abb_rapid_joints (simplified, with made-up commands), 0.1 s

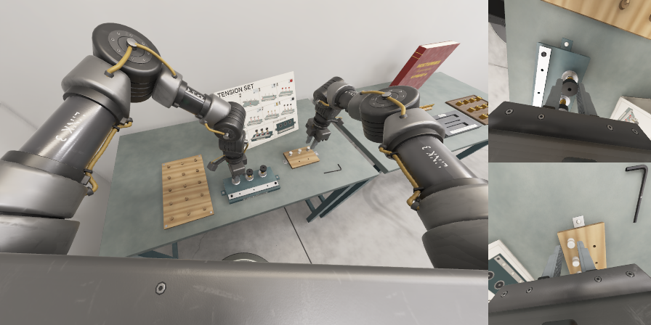R joints 86 13 -124 36 -65 25 10, 677 -307 57, 0 0 -100, -94 -33 0, 29. L joints 102 -1 -129 99 -50 6 -60, 473 50 77, 0 0 -100, 93 38 0, 27. Torso joints 816. Base. Camera 124 3 652, 59 2 -81, 3 -100 0
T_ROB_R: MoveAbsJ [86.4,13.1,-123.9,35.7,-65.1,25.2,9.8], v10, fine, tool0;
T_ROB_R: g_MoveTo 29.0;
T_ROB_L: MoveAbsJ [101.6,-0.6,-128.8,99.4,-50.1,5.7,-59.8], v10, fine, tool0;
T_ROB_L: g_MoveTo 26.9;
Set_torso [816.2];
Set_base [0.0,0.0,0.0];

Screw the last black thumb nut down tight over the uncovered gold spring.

T_ROB_R: MoveAbsJ [86.5,13.3,-123.7,36.0,-65.1,25.0,9.8], v20, fine, tool0;
T_ROB_L: MoveAbsJ [102.3,-1.1,-129.6,99.9,-49.0,5.4,-88.5], v40, fine, tool0;
T_ROB_L: g_MoveTo 0.2;
